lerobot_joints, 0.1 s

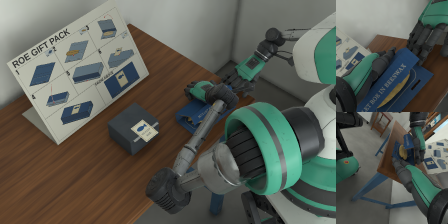R joints 83 34 -106 72 140 -54 -95, 486 -71 790, -2 16 -99, -27 95 16, 31, tips 55 104 74, 26 144 97, 5 156 99, -18 145 97, -40 123 85. L joints 26 35 -49 120 0 -79 57, 468 100 825, 15 2 -99, -99 -2 -15, 0, tips 64 -96 80, 24 -78 105, 5 -84 111, -14 -78 106, -32 -69 91. Torso joints 260. Base. Camera -379 596 1953, 59 -25 -77, -40 -92 -1
{"right_j1.pos": 82.7, "right_j2.pos": 34.2, "right_j3.pos": -106.4, "right_j4.pos": 71.6, "right_j5.pos": 139.5, "right_j6.pos": -54.3, "right_j7.pos": -95.1, "right_grip.pos": 32, "right_thumb_x.pos": 55.2, "right_thumb_y.pos": 103.7, "right_thumb_z.pos": 74.2, "right_index_x.pos": 26.3, "right_index_y.pos": 143.6, "right_index_z.pos": 96.6, "right_middle_x.pos": 5.0, "right_middle_y.pos": 155.8, "right_middle_z.pos": 98.7, "right_ring_x.pos": -17.6, "right_ring_y.pos": 145.4, "right_ring_z.pos": 96.8, "right_little_x.pos": -39.5, "right_little_y.pos": 122.5, "right_little_z.pos": 85.0, "left_j1.pos": 26.3, "left_j2.pos": 35.4, "left_j3.pos": -48.7, "left_j4.pos": 119.9, "left_j5.pos": 0.4, "left_j6.pos": -78.7, "left_j7.pos": 57.3, "left_grip.pos": 0, "left_thumb_x.pos": 63.8, "left_thumb_y.pos": -96.0, "left_thumb_z.pos": 79.8, "left_index_x.pos": 23.7, "left_index_y.pos": -78.5, "left_index_z.pos": 105.2, "left_middle_x.pos": 4.6, "left_middle_y.pos": -84.4, "left_middle_z.pos": 110.8, "left_ring_x.pos": -13.7, "left_ring_y.pos": -78.1, "left_ring_z.pos": 106.0, "left_little_x.pos": -31.5, "left_little_y.pos": -68.5, "left_little_z.pos": 91.0, "t1.pos": 260.0, "forward.pos": 0.0, "left.pos": 0.0, "turn_left.pos": 0.0}

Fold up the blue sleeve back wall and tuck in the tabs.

{"right_j1.pos": 84.3, "right_j2.pos": 32.3, "right_j3.pos": -109.7, "right_j4.pos": 71.4, "right_j5.pos": 136.0, "right_j6.pos": -52.3, "right_j7.pos": -90.6, "right_grip.pos": 17, "right_thumb_x.pos": 55.3, "right_thumb_y.pos": 103.7, "right_thumb_z.pos": 74.2, "right_index_x.pos": 26.8, "right_index_y.pos": 142.4, "right_index_z.pos": 98.4, "right_middle_x.pos": -0.2, "right_middle_y.pos": 124.9, "right_middle_z.pos": 123.6, "right_ring_x.pos": -17.5, "right_ring_y.pos": 144.6, "right_ring_z.pos": 96.7, "right_little_x.pos": -39.5, "right_little_y.pos": 122.6, "right_little_z.pos": 85.0, "left_j1.pos": 21.4, "left_j2.pos": 37.5, "left_j3.pos": -51.0, "left_j4.pos": 120.5, "left_j5.pos": -14.0, "left_j6.pos": -70.1, "left_j7.pos": 64.0, "left_grip.pos": 0, "left_thumb_x.pos": 64.7, "left_thumb_y.pos": -95.2, "left_thumb_z.pos": 79.9, "left_index_x.pos": 23.6, "left_index_y.pos": -76.8, "left_index_z.pos": 104.7, "left_middle_x.pos": 4.6, "left_middle_y.pos": -84.4, "left_middle_z.pos": 110.7, "left_ring_x.pos": -13.7, "left_ring_y.pos": -78.0, "left_ring_z.pos": 106.0, "left_little_x.pos": -32.2, "left_little_y.pos": -68.4, "left_little_z.pos": 91.5, "t1.pos": 259.3, "forward.pos": 0.0, "left.pos": 0.0, "turn_left.pos": 0.0}
